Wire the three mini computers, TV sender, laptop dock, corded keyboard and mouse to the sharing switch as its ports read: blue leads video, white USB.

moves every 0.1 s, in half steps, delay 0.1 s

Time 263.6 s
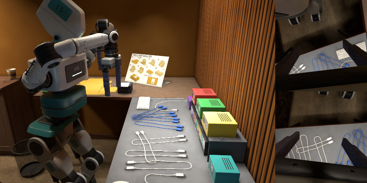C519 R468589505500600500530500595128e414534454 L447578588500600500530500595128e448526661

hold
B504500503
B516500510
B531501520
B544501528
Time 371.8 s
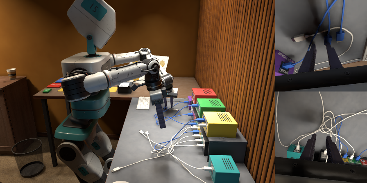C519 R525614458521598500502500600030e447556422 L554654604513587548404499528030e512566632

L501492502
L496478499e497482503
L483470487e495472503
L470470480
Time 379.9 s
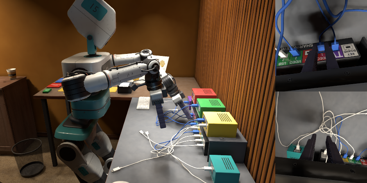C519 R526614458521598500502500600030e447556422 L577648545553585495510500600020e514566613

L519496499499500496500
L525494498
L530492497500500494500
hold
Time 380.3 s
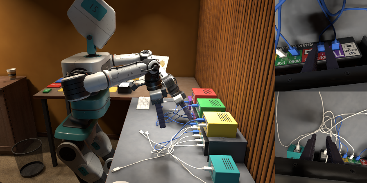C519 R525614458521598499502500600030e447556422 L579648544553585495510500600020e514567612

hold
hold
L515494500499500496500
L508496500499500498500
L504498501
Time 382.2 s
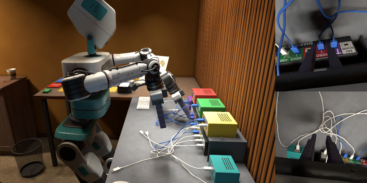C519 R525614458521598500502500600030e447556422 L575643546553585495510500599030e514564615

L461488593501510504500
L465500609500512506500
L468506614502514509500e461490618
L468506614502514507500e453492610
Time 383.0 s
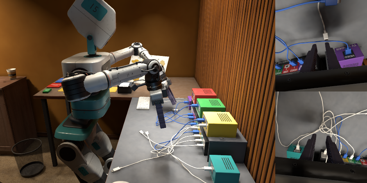C519 R525614458521598500502500600030e447556422 L560642589545588487527501596025e498559659

L495522517
hold
hold
hold
L502514499501496498500
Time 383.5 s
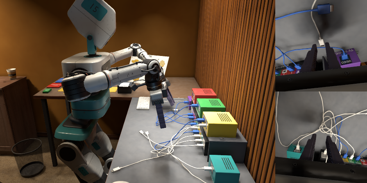C519 R525614458521598500502500600030e447556422 L559646592544589487528500596025e495561663

L505528497499490496500
L507534496500490494500
L511532497500492494500
L511528497
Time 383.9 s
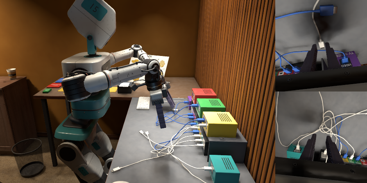C519 R526614458521598500502500600030e447556422 L560651592547588489523500597025e497564661

L513522497e509504490
L513516497500498500500
L515510498
hold
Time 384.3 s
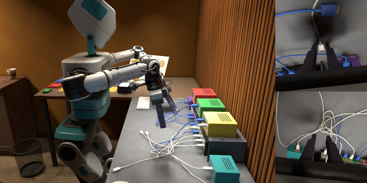C519 R526614458521598499502500600030e447556422 L563656591549587490521500598025e499566659

hold
L502500501500500500475
hold
hold
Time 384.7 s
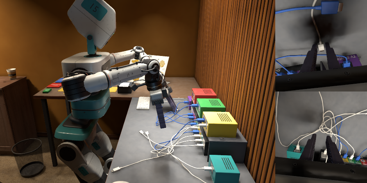C519 R525614458521598500502500600030e447556422 L564656591548587490521500598025e500566658

hold
hold
hold
hold
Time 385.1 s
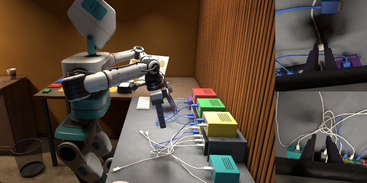C519 R526614458521598500502500600030e447556422 L564656591548587490521500598016e500566658

hold
L481496503
L463486509
L463460509
L473440501
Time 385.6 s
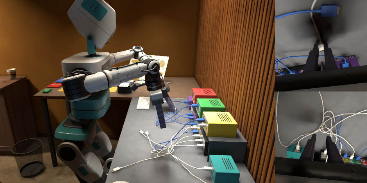C519 R526614458521598500502500600030e447556422 L559654592549587490521500598016e498566660

L496436474500496500500e504464486
L521446443500492500500e533468446
L536472416500490500500e551478414
L542498401501488498500
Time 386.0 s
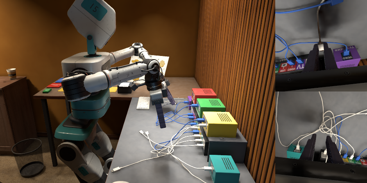C519 R525614458521598499502500600030e447556422 L560641584549587492517500599016e499559658

L547516413499490496500
L551524433499492498500
L551528464
L543524484
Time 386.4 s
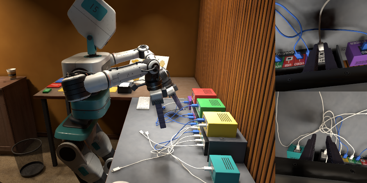C519 R526614458521598499502500600030e447556422 L571645567550586496509499600016e509561637

L526514496
L510504503499500498500
L501500502
hold
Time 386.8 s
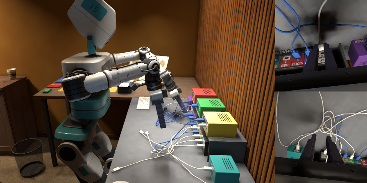C519 R526614458521598499502500600030e447556422 L575648566551586495509500600016e511564633

hold
hold
L508500500
L515500498
L516500496
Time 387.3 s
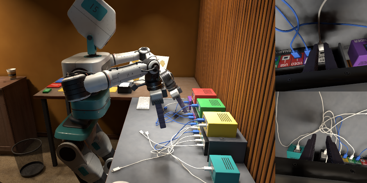C519 R525614458521598500502500600030e447556422 L577648566551586495509500600016e511565634

L515498498
L515498500
L515498500
L517496498e503496488
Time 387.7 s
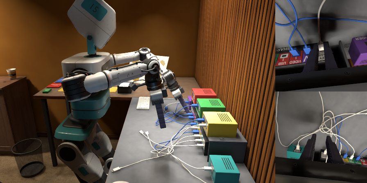C519 R525614458521598500502500600030e447556422 L579648566550586495510500600016e512565632

L523496498501498496500
L530496497
L532494498498500493500
L532494498
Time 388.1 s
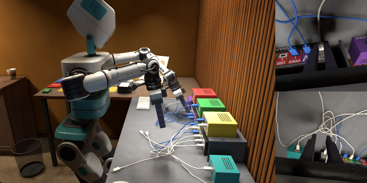C519 R525614458521598499502500600030e447556422 L580647566549587497508499600016e512565630

hold
hold
hold
L517496498500500494500
L508498500499500496500
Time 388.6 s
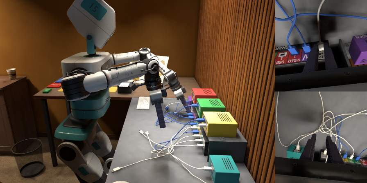C519 R525614458521598499502500600030e447556422 L581648566549587496509500600016e512565630

L502498499499500498500
L498500499500500500510
L498500499500500500509
hold
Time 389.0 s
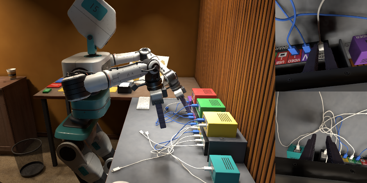C519 R526614458521598500502500600030e447556422 L581648566549587496509500600016e512565630

hold
hold
hold
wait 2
L487484501
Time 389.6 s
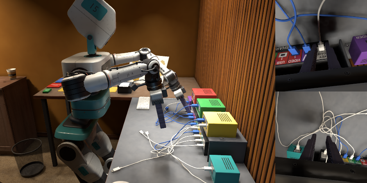C519 R526614458521598500502500600030e447556422 L581648566549587496509500600025e512565630

L474468506500496500500
L460462519500480500500e493470513
L453470531500462500504e492466506
L453484539500450500500
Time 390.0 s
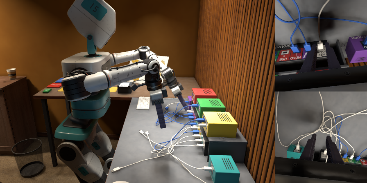C519 R525614458521598500502500600030e447556422 L576642567550587499503500600025e511561633

L457496545500440500500
L461502546500438500500
L461504546500438500500e504494478
L461504546499438502500
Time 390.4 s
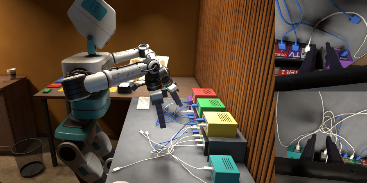C519 R526614458521598500502500600030e447556422 L566640577547586519462501592029e511559631

L461502546499438502500
L459502545502436501500
L459502545502436501500
L462504544500438500500
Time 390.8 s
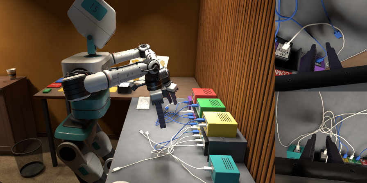C519 R526614458521598499502500600030e447556422 L557641587532587538423500564029e511559628

L462506542500442500500e501508502
L474516530500458500500e502508501
L485526519500476500500e502512501
L494520509500488500500
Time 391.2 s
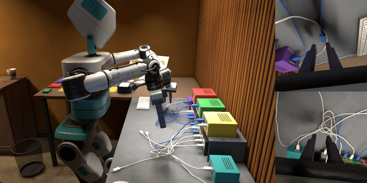C519 R526614458521598500502500600030e447556422 L550642595515587548404501528029e512561629

L497506503
hold
hold
L504516507500504500500
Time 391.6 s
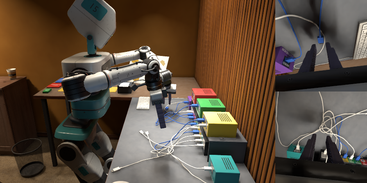C519 R525614458521598500502500600030e447556422 L549645596512587549403501523029e512562629

L506532516499506502500
L506538518499506502500
L505536514500504500500
L500532506
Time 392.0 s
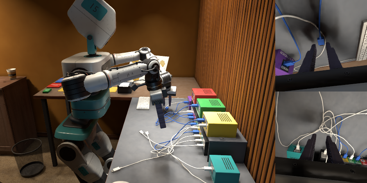C519 R526614458521598500502500600030e447556422 L550650599513587548403500526029e512565630

L499524504
L499514502
hold
hold
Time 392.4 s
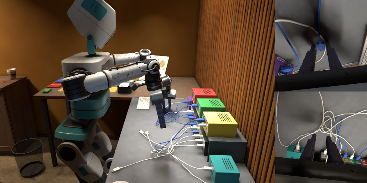C519 R526614458521598500502500600030e447556422 L550655600513587548404500527029e512568631

L501500498500502500471
hold
L502500501500500500500
hold
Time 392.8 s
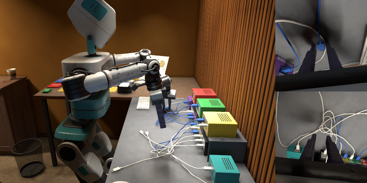C519 R525614458521598500502500600030e447556422 L550655600514587548404500528029e512568631

L500502500
hold
hold
hold
L501480498
